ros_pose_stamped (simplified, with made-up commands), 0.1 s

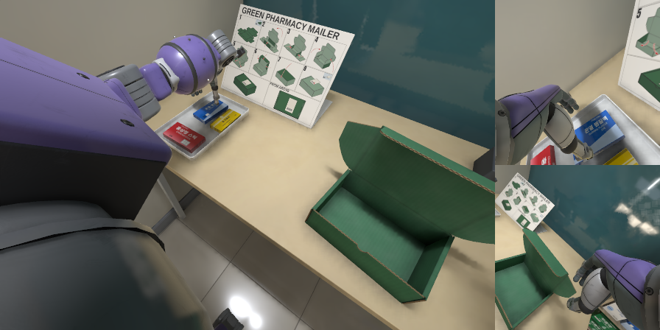R 460 -175 339, 3 1 -100, 93 38 3, 34, tips 15 23 125, 21 71 126, 4 71 126, -12 72 122. L 478 622 78, 0 0 -100, 8 -100 0, 75, tips 15 -1 125, 21 -92 126, 4 -92 125, -13 -92 122. Base. Head 46 53. Camera 121 53 546, 42 43 -80, 72 -70 0
right_pose: {position: {x: 0.4603, y: -0.1745, z: 0.3387}, orientation: {x: 0.559, y: 0.829, z: 0.013, w: 0.010}}
right_gripper: {position: 0.0337}
right_thumb: {thumb_x: 0.0147, thumb_y: 0.0226, thumb_z: 0.1246}
right_index: {index_x: 0.0213, index_y: 0.0711, index_z: 0.1257}
right_middle: {middle_x: 0.0042, middle_y: 0.0714, middle_z: 0.1256}
right_ring: {ring_x: -0.0125, ring_y: 0.0718, ring_z: 0.1216}
left_pose: {position: {x: 0.4784, y: 0.6216, z: 0.0781}, orientation: {x: -0.999, y: -0.039, z: 0.002, w: 0.001}}
left_gripper: {position: 0.0752}
left_thumb: {thumb_x: 0.0147, thumb_y: -0.0015, thumb_z: 0.1247}
left_index: {index_x: 0.0208, index_y: -0.0917, index_z: 0.1256}
left_middle: {middle_x: 0.0042, middle_y: -0.0916, middle_z: 0.1254}
left_ring: {ring_x: -0.0128, ring_y: -0.0921, ring_z: 0.1215}
base: {forward: 0.0000, left: 0.0000, turn_left: 0.000}
head: {pan: 0.798, tilt: 0.927}

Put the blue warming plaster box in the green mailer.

right_thumb: {thumb_x: 0.0148, thumb_y: 0.0224, thumb_z: 0.1247}
left_pose: {position: {x: 0.4777, y: 0.6195, z: 0.0421}, orientation: {x: -0.999, y: -0.035, z: 0.002, w: 0.001}}
left_index: {index_x: 0.0208, index_y: -0.0919, index_z: 0.1255}
left_middle: {middle_x: 0.0042, middle_y: -0.0918, middle_z: 0.1255}
left_ring: {ring_x: -0.0128, ring_y: -0.0923, ring_z: 0.1215}
base: {forward: -0.0002, left: -0.0002, turn_left: 0.000}
